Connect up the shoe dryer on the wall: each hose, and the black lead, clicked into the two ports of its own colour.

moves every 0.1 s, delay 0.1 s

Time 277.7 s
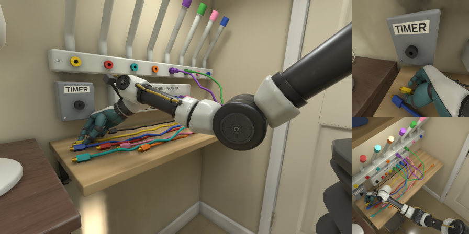C512 R431541369457573447426504567012t515527625i515565626m506544575r490540566l479539559e534512329

Rt500501499
hold
Rt500502500i501494500
Rt500499500
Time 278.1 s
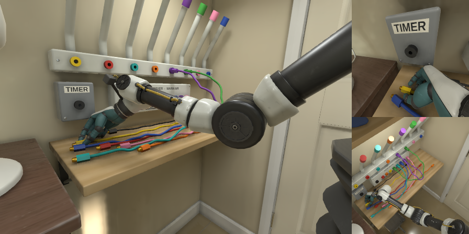C512 R431541369457573446426505567012t515528624i515566626m506544575r490540566l479539559e534512330

Rt500499500i501493499
Ri500493500
Rt500501500i500498499m500500499
Rt500507499i500495498r500500499l500500499
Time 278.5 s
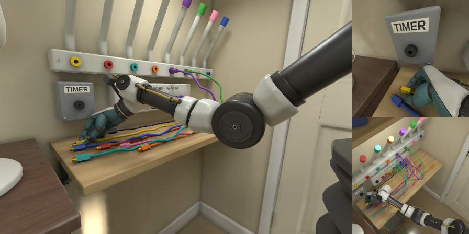C512 R431541369458573446426506566009t515526624i516558626m506544575r490540566l479539559e534512329

Rt501512497i502491496m501500497r500500497l501500498
Rt501510498i501493498m501500497l501500497
Rt500506499i500496499m500500497r500500497
Ri500496499m500500497r500500497l500500497
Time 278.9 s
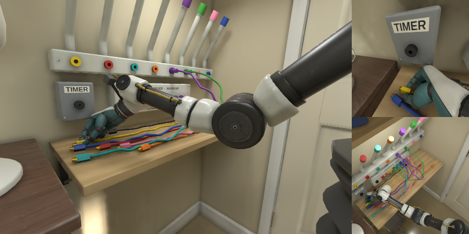C512 R431541369458573446425506566007t515529624i516558625m507544572r490540563l479539557e534512329

Rm500500497r500500497
Rm500500497l500501498
hold
R502498497m500500497r499501499l500501499
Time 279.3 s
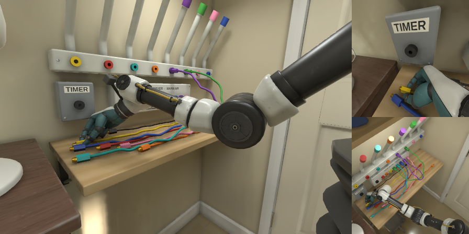C512 R431541369458573446425506566008t515528624i516558625m506544568r491540560l479540554e534512329

R503498496
R504499496
R504499496
R504499496
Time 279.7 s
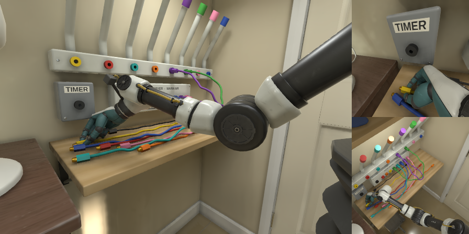C512 R432541368458573446425506566007t515529624i516559625m507544566r490541559l478540554e535513329

R504499496
R503498496
Rt500506499i501493498r500501499l500501499
Rt500507498i501492497m500500499r500501498
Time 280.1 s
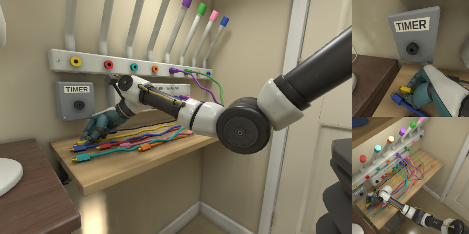C512 R433541367458573446426506566007t515529624i516559625m507544566r490541559l478541553e536514328

Rt501505499i501495498
hold
hold
R501494499t501509497i501491497r500500501
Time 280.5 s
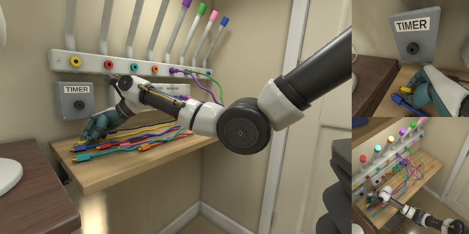C512 R433541367458573446425506566007t515529624i516558625m507544565r490542558l478541553e536514328

R502488498t502513496i502487496r500501500
R502479498t502513496m500501499r500501499l501500499
R503473497t502514496m500501498r500501498
R502474497i502487495
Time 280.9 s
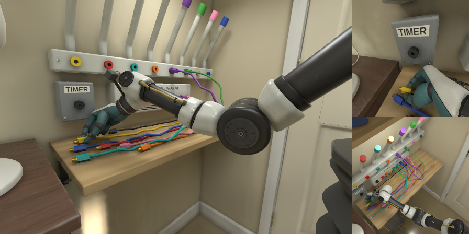C512 R434536367458573446426506567007t514530624i516558625m507545564r490543557l479541552e536514329

R502480497l500501499
R501488498
hold
hold
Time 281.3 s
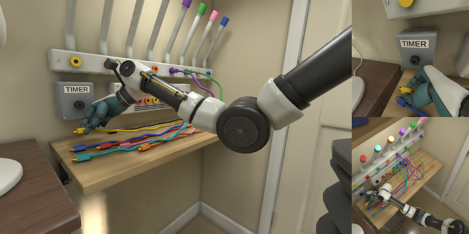C512 R434531367458573446426506567007t514529624i516557625m507545563r490543556l478542551e536514329

hold
R506495501501502500500t503516495i502486495
R512490504501505499500t504518495i503485494
R522485509502510498500m500500499
R528481513502514497500i503484494
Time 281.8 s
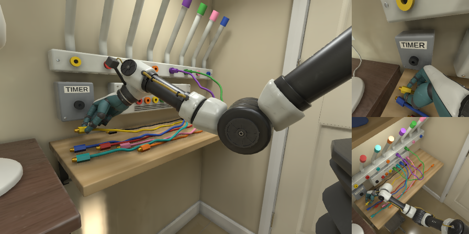C512 R436529368456574448428506569006t515530624i516557625m507545563r490543556l478542551e539516329

R532479516503518496500
R532479517503520496500t503522493i502481492
R531481517504520495500t504525490i503477489
R529483518504520494500t505529488i505474487
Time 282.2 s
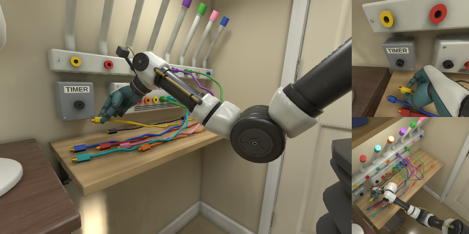C512 R448522374449577462446506584006t514530624i516557625m507545562r490543556l478542551e545520329

R527485517504520494500t506532486i506471484
R525487517504521494500t506535484i506467481
R524488516504521495500t507536483i506466480
R523488517504521495500
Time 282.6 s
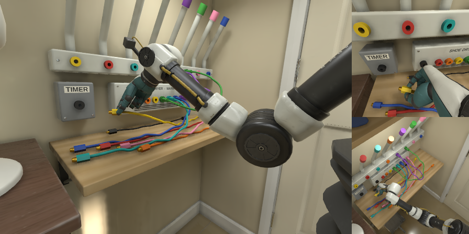C512 R458518382447582479470505595005t513531624i517556625m507545562r490543556l478542551e546521328

R523489517505520495500
R522490517505520495500
R521491517505521496500t509536482i506467481
R520492518505521497500
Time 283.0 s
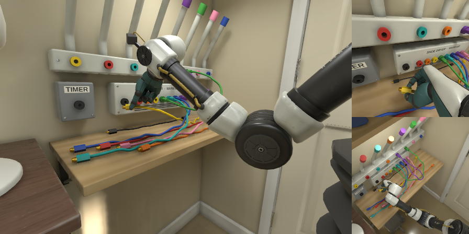C512 R467514390450586500500500600004t512531624i517556625m507545562r490543556l478542551e544520327

R520493518505521498500
R520493519505521498500t509530487i505473486r500501499
R520494520505521498500t509522492i503480491m500500499r500501498l500500499
R519494521505521499500t508517495i502486495
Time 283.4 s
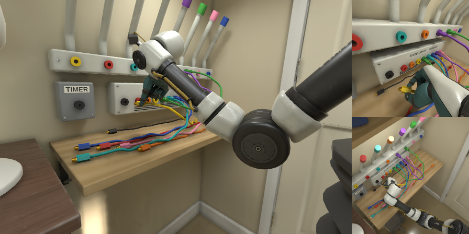C512 R474512397454587516523494597005t514531624i516556625m507545562r490543556l478542551e543520327

R519496523504521499500r500500499
R519497524504521499500t503518494m500500501
R519498527504521498500
R518499529504521498500
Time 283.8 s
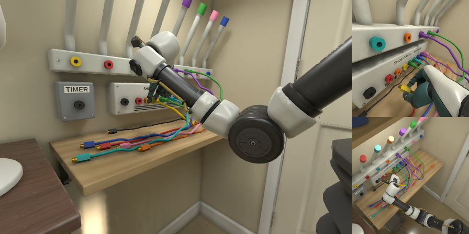C512 R482511408463586534551488585006t518531624i516558625m507545562r490543555l478542550e541517330

R515501532504520498500t501517495i503483494r500500501l500500501
R511502531503517498500
R505503525502512499500
R500502518502508499500
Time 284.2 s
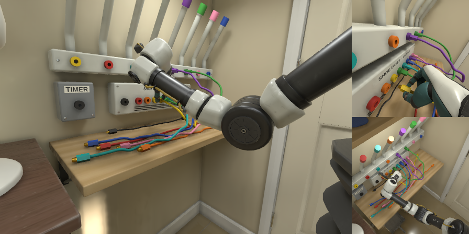C512 R487513419473586544567484572006t518530624i518557626m507545563r490543556l478542551e538511335

R498501509
R498499503501502500500
R500498499500501500500
hold
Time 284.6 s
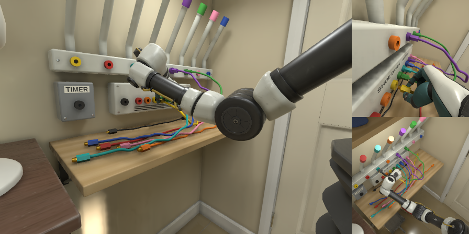C512 R486514423476585547571483568006t517530624i519557626m507545563r490543556l478542551e537509336

hold
hold
R499498502499500499500
R497497504498500498500
R496497506
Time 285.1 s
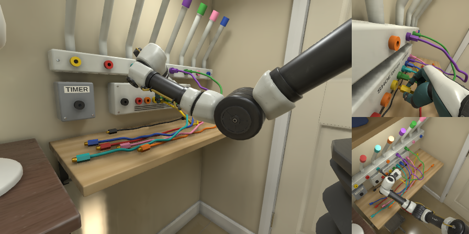C512 R486514423477586546571483568006t517530624i519557626m507545563r490543556l478542551e535508336

R495497505
hold
hold
Rt504521493i501480491
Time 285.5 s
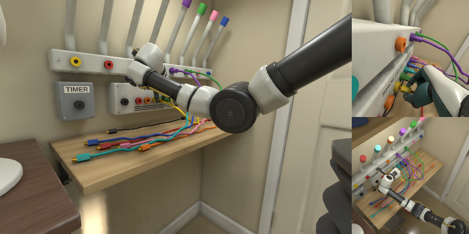C512 R485513425478587545571483568006t516530624i519557626m507545563r490543556l478542551e534506337

Rt505525490i502477488
Rt505529488i503473486
Rt506532486i504471484
R500498499t505525491i504479491m500500499r499500499
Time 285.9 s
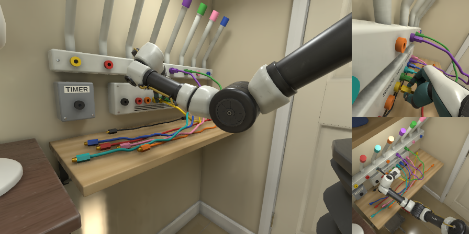C512 R485513425478587545571483568005t516530624i516556625m507545563r490543556l478542551e534506337

Rt505525490i504479490
R499498500500502500500t505531487i505474487
R498498500500506500500t506534484i506470484m500500501
R496498500500507500500t507537482i507467481
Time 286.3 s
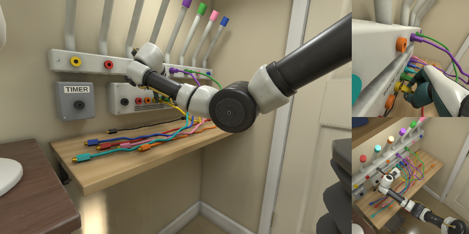C512 R485513425479587545572483567005t515531624i516557625m507545562r489543555l478542551e533505337

R495498501500506500500
R495498501
hold
hold
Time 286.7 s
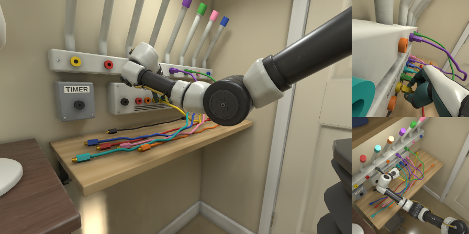C512 R484513426482587546576483562004t514531624i516557625m507545563r489543555l478542551e530502337

hold
R495499501502503502500t509538480i508465478
R492499502503505503500t509539480i508464478
R490499503503504503500
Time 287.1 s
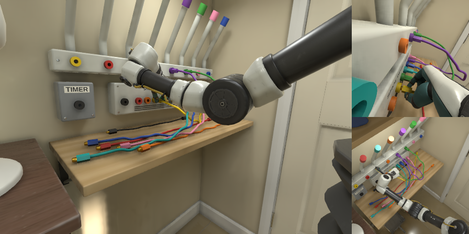C512 R483513426483586548579483559004t513532623i516557625m507545563r489543555l478542551e529501337

R489498504502502503500t511538480i509463477
R490499504t508537481i509462476
hold
hold
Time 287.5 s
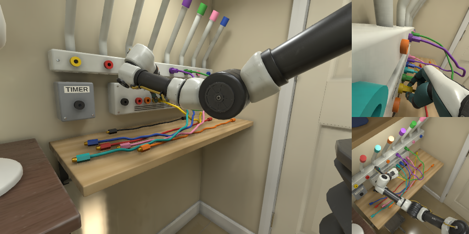C512 R482513427482585550580483557003t510535622i516559625m507545563r489543555l478542551e527499337

hold
R496499500t507527488i506468484
R499500498t503509497i502488496
R500500497t500499500i500501500
R501499497t500497500i500503500
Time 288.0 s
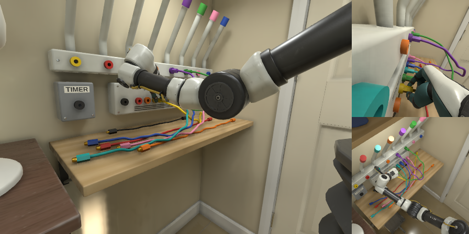C512 R482513427482584550580483557004t510534622i515562626m507545563r489543555l478542551e528500337

R504496495t500495500i500504500
R508491493501499499500t500495500
R515485494503497498500t500497500
R520482498507494495500t501499500m500500502r500499501l500499501
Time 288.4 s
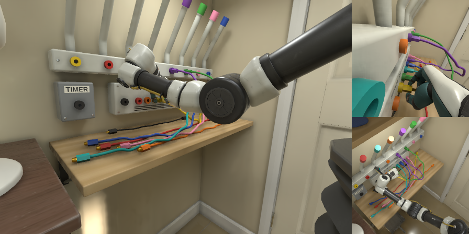C512 R483512425482584550579483558010t510530622i515565626m507545563r489543555l478542551e530503336

R522484504510491493500t503499501m500499505r501497503l501498504
R521487510512489492500t504499502m500499507r500499505l501499503
R523490520513489492500t503499502m500499504r500499504l501498505
R527493528513490494500t502499501m500498504r500499506l500500503
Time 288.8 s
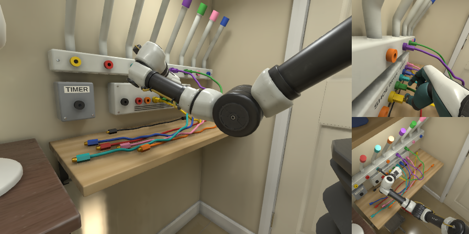C512 R492506429482578560569466564011t513528624i515566626m507544569r490541560l478540555e540510338

R530496536511493498500m499499504r500499505l500500503
R528500538507495502500t501500500r500500504l501500502
R523504533502497506500r500500502
R516508525497498508500m500501502
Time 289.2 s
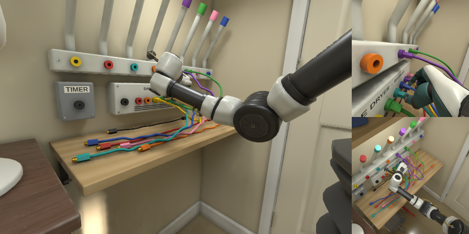C512 R502507443478572566564460566011t515528624i515566626m506543573r490540565l479540558e554512345

R510509517495499509500r500500501l500500501
R507509512494500508500
R505509507495500506500l500499501
R503509504495500505500
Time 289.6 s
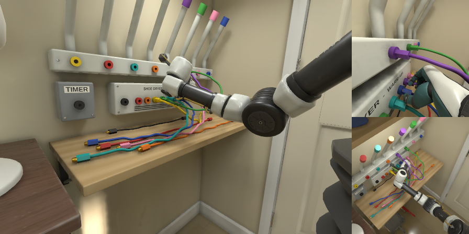C512 R505511448469574560567471569012t515528624i515566626m506543574r490540566l478539559e558510349

R501508502496500504500
R500506501497500503500
R500504500
R500503500499500501500
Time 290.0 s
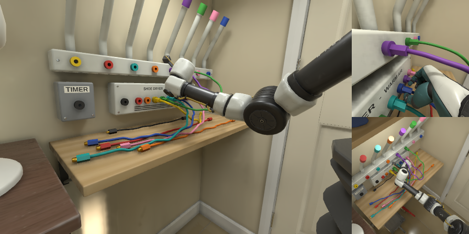C512 R505513449466574557568477570010t515529624i515566626m506543574r490540566l478539559e558510349

Rt500498500
hold
Rt500497501
hold
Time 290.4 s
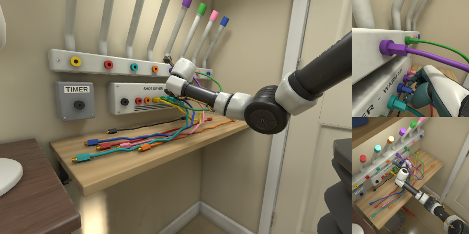C512 R505514449465575557568478570010t515529624i515566626m506543574r490540566l478539559e559509350

hold
R499501498t500499500i500493500
R499502497
Ri501493500
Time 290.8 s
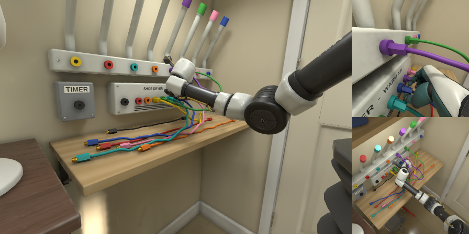C512 R505514449465575557568478570009t515529624i515563626m506544574r490540566l478539559e558510350

Ri501493499
Rt500506499i501491497
R499501498500501499500t501520494i503478491m500500497r500500497l501501498
R497499499498504497500t503532487i506468483
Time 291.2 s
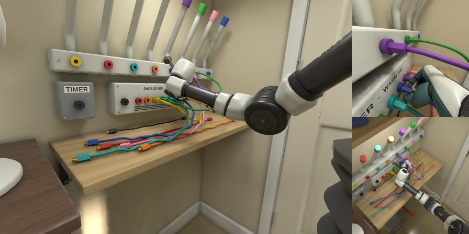C512 R505515449466575557568478570005t516531624i516558626m506544574r490540566l478539559e558510349

R495498499497507496500t503534484i507466481m500500497r500500497l501501497
R494497500496507496500t503534484i507465480m500500497r500500497
R494497500498505497500m500500497r500500497l500500498
R495497501t504532485m500500497r500500497l500500498
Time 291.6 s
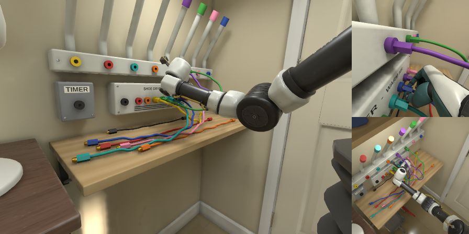C512 R505514449474579556573478565003t514533623i516558626m506544570r490540562l479540556e551506349

Rm500500497r500500497l500500498
R496498500
Rt506532485m500500497r500501497l500501498
hold
